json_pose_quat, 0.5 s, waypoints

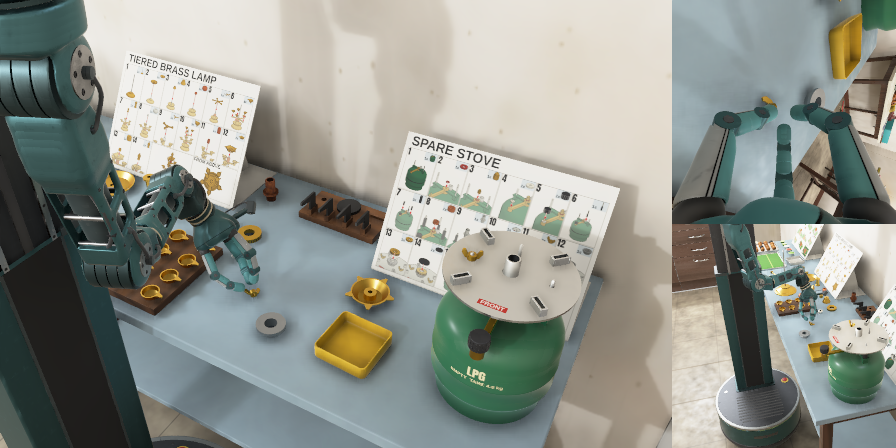R 79 324 42, 69 -14 -71, 35 -79 50, 19, tips 0 -18 153, 15 9 152, -15 9 153. Base. Camera 717 -436 928, -39 69 -61, 87 49 0
{"arm": {"position": [0.079, 0.324, 0.042], "rotation": [0.180, 0.884, 0.267, 0.338], "gripper": 0.019, "thumb": [0.000, -0.018, 0.153], "index": [0.015, 0.009, 0.152], "middle": [-0.015, 0.009, 0.153]}, "base": [0.000, 0.000, 0.000]}

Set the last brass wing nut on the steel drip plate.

{"arm": {"position": [0.079, 0.324, 0.020], "rotation": [0.179, 0.884, 0.268, 0.338], "index": [0.015, 0.009, 0.153]}}
